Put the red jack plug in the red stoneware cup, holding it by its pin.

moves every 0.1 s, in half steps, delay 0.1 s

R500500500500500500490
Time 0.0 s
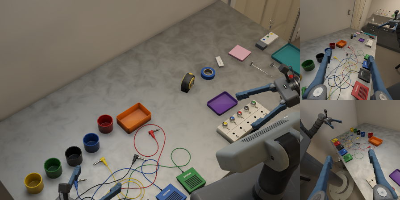C549 R581770479412543477478507597124e669804447 L466780424542529586590498457124e468797298

R493504502
R482512507501498498481
R461526516502496497500
R437542525505492494472
R414556536506490492500
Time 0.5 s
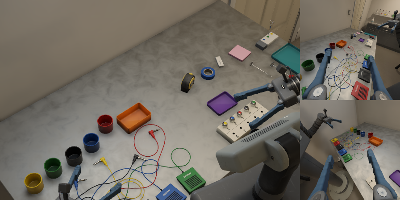C549 R579772480413543477477507597107e668804448 L466780424542529586590498457124e468797298

R399566543507488490490e445498551
R391574547507488490500
R386576548507488490490
R384578549508488489500
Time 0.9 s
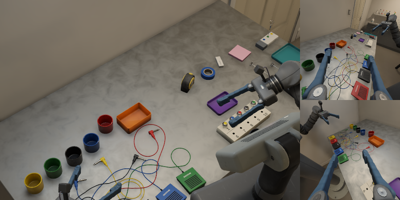C549 R565781486417548472471505596086e661804456 L466780424542529586590498457124e468797298

R383578548510488490490
R384578549510488490500e410492551
R383578548510488490493e403490548
R383576548508488489500e400488545
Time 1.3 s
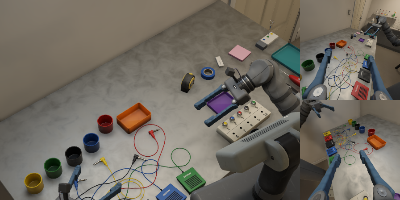C549 R547793494422553468464503593067e649802465 L466780424542529586590498457124e468797298

R383578548508488489500e398482544
R388578547510490490500e397478539
R392578545510490490500e398478534
R400576541509492492500e401478527
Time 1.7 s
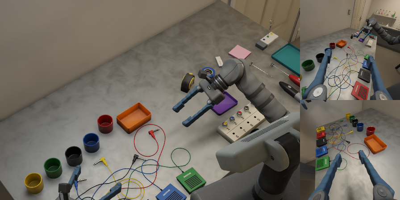C549 R529805501427559465458502591060e633799472 L466780424542529586590498457124e468797298

R410574538508492493500e409478520
R428564531506494495500e423482513
R447550525
R467532515
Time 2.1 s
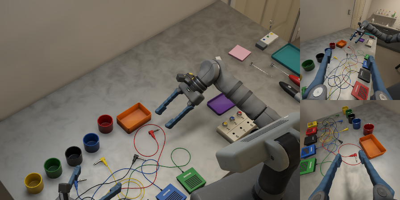C549 R515816507432563463453501588060e618796476 L466780424542529586590498457124e468797298

R482516507502500497500
hold
hold
R497500500
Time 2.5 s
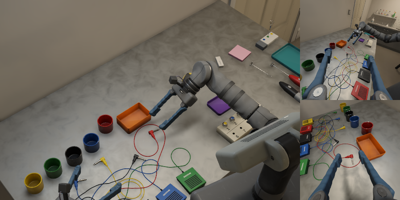C549 R511820509433564463452500588060e614795477 L466780424542529586590498457124e468797298

hold
R499500502500500500460
R497510500500500500460
R494522498499498502460
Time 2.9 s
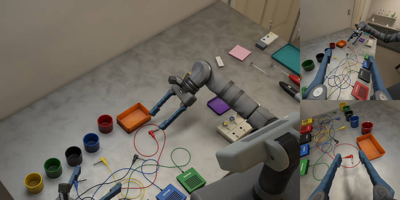C549 R510820509433565463452500588060e613795477 L466780424542529586590498457124e468797298

R488542496500498503460
R482558494500496503481
R484564495
R486560495
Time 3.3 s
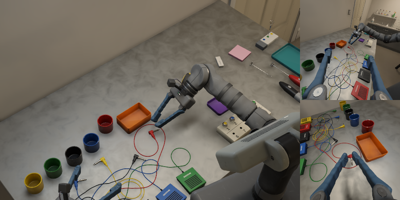C549 R509825509433564463451500587015e612796476 L466780424542529586590498457124e468797298

R492550497
R497538498
R500526500
hold
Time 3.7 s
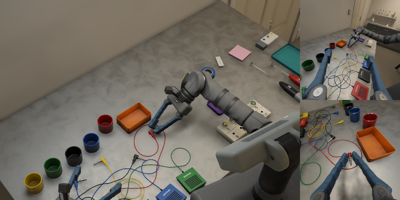C549 R507833508433564462450500587015e610797474 L466780424542529586590498457124e468797298

R500510500501500498493
R500510500501500498493
R500510500501500498493
hold
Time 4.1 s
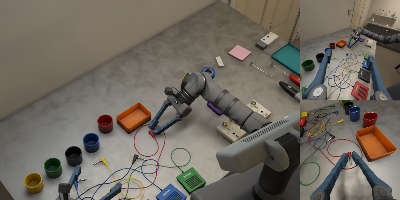C549 R507834508433564462450499587014e610797474 L466780424542529586590498457124e468797298

R500508503500500500490
hold
hold
hold
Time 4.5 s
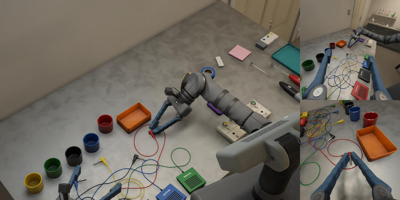C549 R507834508433563462450500587007e610797474 L466780424542529586590498457124e468797298

R499508502501500498500
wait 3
R502498501
R500486500e498502499
R496464502500502500500
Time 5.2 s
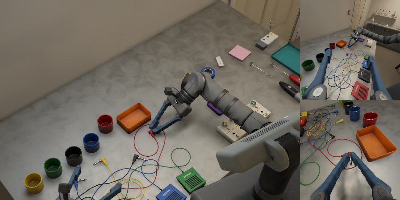C549 R507834508433564462450500587004e610797474 L466780424542529586590498457124e468797298

R486440502497504500500
R468422504496510499500
R449416505493514500500
R426420506492522501500
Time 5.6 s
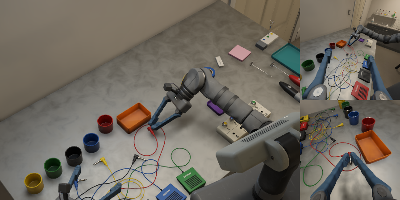C549 R505827509433564463452500588004e609796475 L466780424542529586590498457124e468797298

R408432510489530502500e436490493
R394454509486536502500e424498479
R383470511484542501500e415502470
R377486512484544501500e412500465
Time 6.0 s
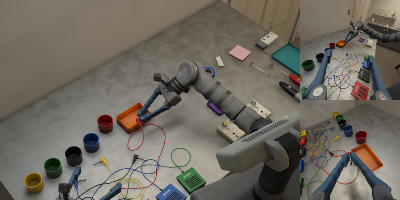C549 R493816510428562469464505593004e600793475 L466780424542529586590498457124e468797298

R378496514484546501500
R385506512486542502500e424492469
R395512512489538502500e433486473
R411522509492530501500
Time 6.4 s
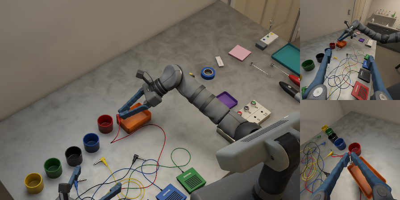C549 R474814512422559480486514598004e586792470 L466780424542529586590498457124e468797298

R425526507494522501500
R446526505494516501500e463482490
R462522504497510500500e478484496
hold
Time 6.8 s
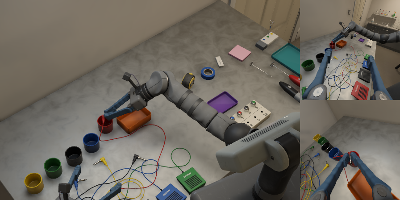C549 R462818513419558488499519598004e578789467 L466780424542529586590498457124e468797298

hold
hold
hold
R500502500
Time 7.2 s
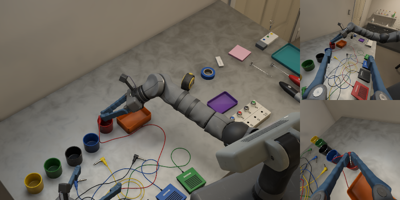C549 R459819514419558490501519598004e576788468 L466780424542529586590498457124e468797298

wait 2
R500502500
R500506500
R501512498
R501516498
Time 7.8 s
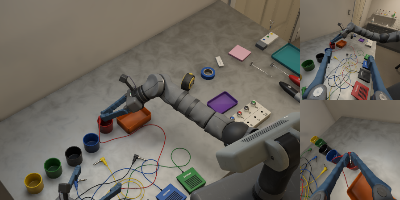C549 R459820514419558490501519598004e576788468 L466780424542529586590498457124e468797298

R503516500500502500500
R503512500
R503508500
R502504501500500500510
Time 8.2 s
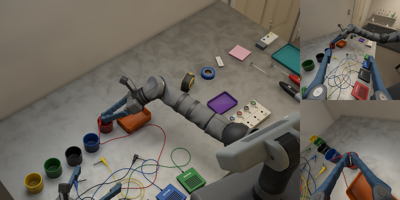C549 R459822514419558490502519598004e577789467 L466780424542529586590498457124e468797298

R500502500500500500507
hold
hold
R500498500
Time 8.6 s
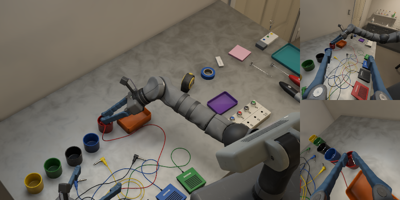C549 R460823514419558490502519598016e577789467 L466780424542529586590498457124e468797298

R502488501
R504474501498500499500
R513450502501500496500
R525428503502500491500
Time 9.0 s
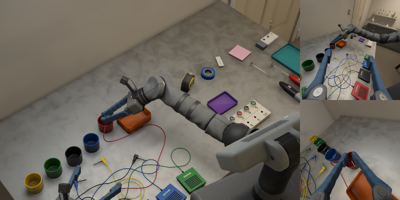C549 R460821514419558490502519598013e577789467 L466780424542529586590498457124e468797298

R536410504502500487500
R545404506500500483540
R542416504500498483540
R535434503501498486540
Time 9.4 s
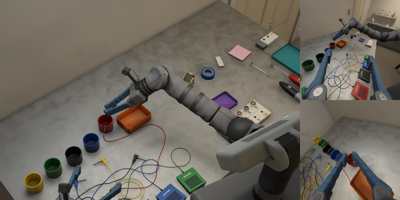C549 R464809514422562491503518598013e581786472 L466780424542529586590498457124e468797298

R523460502500498490540
R512480501501500496517
R504492501
R500498500500500500500
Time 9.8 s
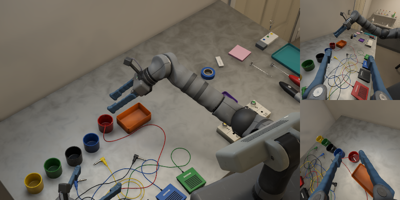C549 R469801515426567491504518598062e584781477 L466780424542529586590498457124e468797298

hold
R500500500
hold
hold
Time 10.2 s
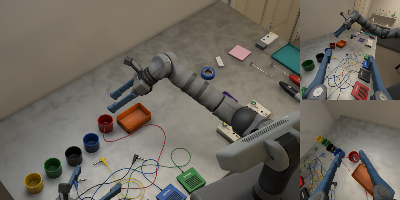C549 R469801515426567491504518598062e584781477 L466780424542529586590498457124e468797298

hold
hold
hold
hold
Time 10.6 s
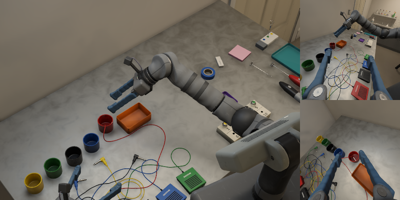C549 R469801515426567491504518598062e584781477 L466780424542529586590498457124e468797298

done
